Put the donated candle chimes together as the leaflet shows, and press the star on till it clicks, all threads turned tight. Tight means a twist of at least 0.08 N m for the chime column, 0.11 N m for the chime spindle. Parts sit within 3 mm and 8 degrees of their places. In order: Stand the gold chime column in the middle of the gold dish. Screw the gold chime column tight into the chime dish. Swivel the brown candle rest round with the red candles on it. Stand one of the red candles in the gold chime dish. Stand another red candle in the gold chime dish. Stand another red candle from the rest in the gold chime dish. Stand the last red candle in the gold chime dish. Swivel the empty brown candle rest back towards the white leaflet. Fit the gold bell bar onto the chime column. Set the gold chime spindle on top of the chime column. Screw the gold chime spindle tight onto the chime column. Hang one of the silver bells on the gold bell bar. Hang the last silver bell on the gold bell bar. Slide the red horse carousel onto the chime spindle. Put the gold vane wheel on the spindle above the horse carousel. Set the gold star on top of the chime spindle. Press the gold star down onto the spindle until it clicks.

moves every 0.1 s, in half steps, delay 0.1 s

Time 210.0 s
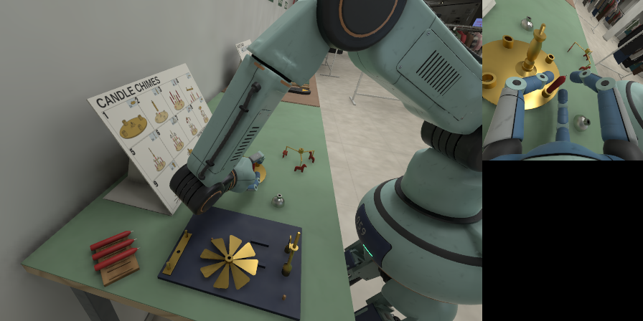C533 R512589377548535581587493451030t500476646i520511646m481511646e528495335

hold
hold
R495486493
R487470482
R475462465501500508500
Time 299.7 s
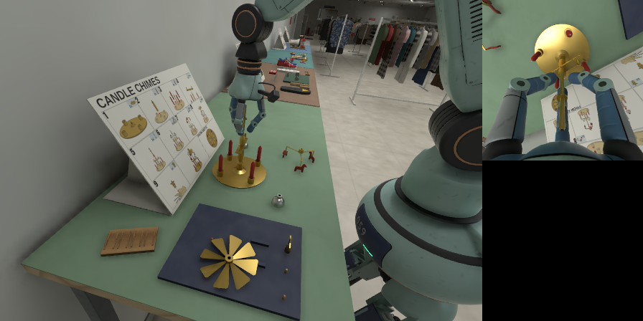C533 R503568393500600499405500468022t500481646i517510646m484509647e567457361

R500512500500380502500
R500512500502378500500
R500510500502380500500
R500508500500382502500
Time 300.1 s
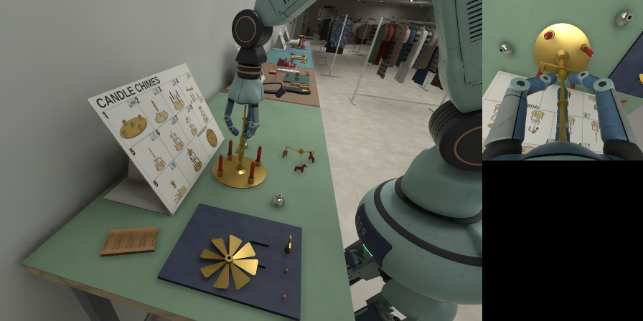C533 R503571393500600500467500406022t500481646i517510646m484509647e566458362

R500510500500380502500
R500514500500378500500
R500514500500388500500
R500510500500430500500
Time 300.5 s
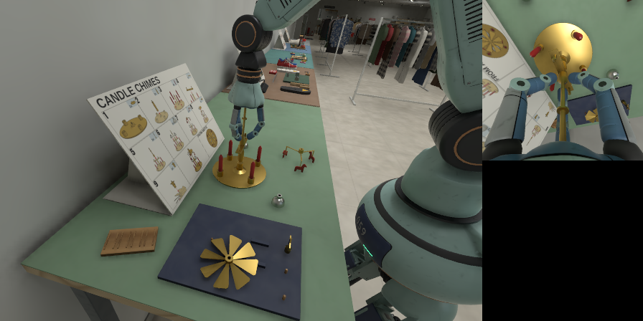C533 R503573393500600500553500415022t500481646i517510646m484509647e565459362

R500504500500474500500
hold
hold
R500506502t500504500i496498500m505498500
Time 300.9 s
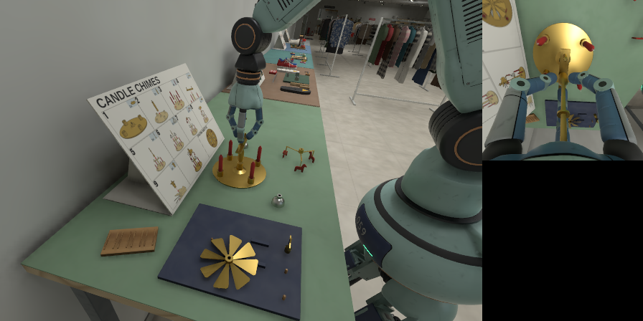C533 R503574393500600499577500436022t500481646i517510646m484509647e565459362

R500506502500510500500
R500506502500552500500t500504500i496498500m505497500
R500506502500596500500t500504500i496497500m505497499
R500506502500618500500t500504500i501500500m500499499
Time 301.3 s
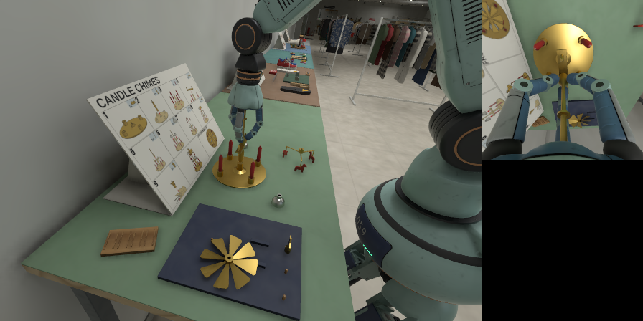C533 R503574393499600500559500419014t500485646i514508647m487508647e565459362

R500506502500622498500t500504500i500500499
R500506502498624498500t500501499i495498498m504496498
R502506500498622500500t500503498i490496496m509494496
R502506500500622500500t500507496i486493494m513493494
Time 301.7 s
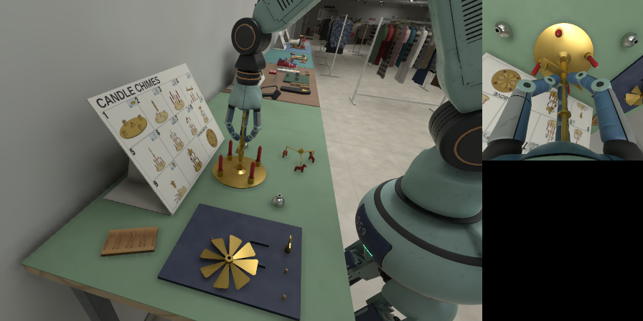C533 R503574393500600500473500404013t500487647i515507647m488507647e564459363

R502506502498622500500t500508496i486494493
R502506502498622500500m512495494
R502506502498624500500
R502506500498622500500
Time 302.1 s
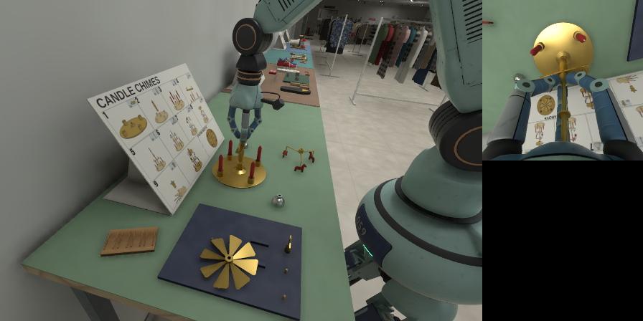C533 R504574393499600500404500470011t500487646i514506647m489506646e565459362

R502506500498624500500m512496494
R500506500498622500500
R500506500498622500500
R500506500500622500500
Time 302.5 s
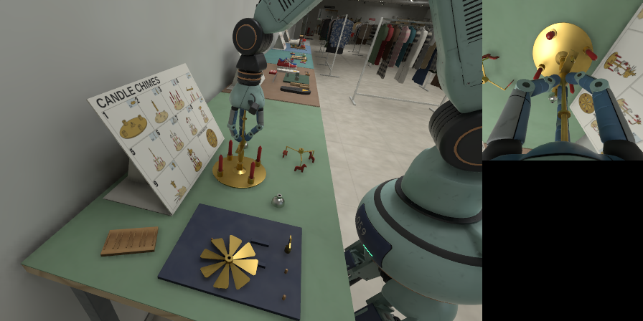C533 R504574393500600500417500556011t500487646i514506647m489506646e565459362

R500506500500622500500
R500506500498624500500
R500506500498624500500
R498506500500622500500
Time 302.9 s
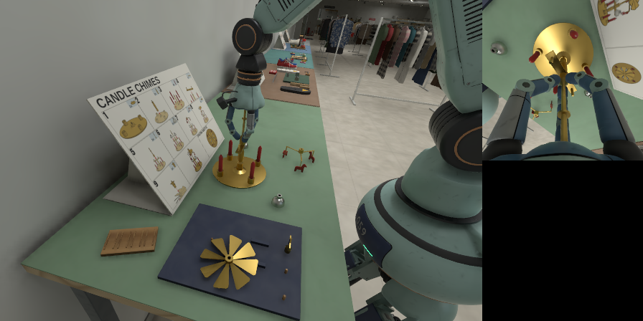C533 R504574393500600500492500600011t500487646i514506647m489506646e565459362

R498506500500624502500
R498506502500622502500
R498506502500622500500
R498506502500624500500
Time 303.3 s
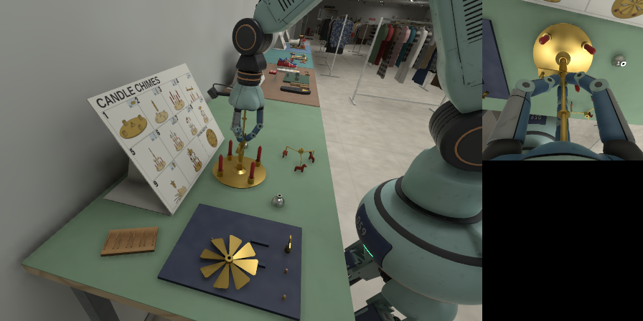C533 R504574392500600500573500568011t500487646i514506647m489506647e565459362

R498506502500624500500
R500506502500622500500
R500506502500614500500
R500506502500574500500
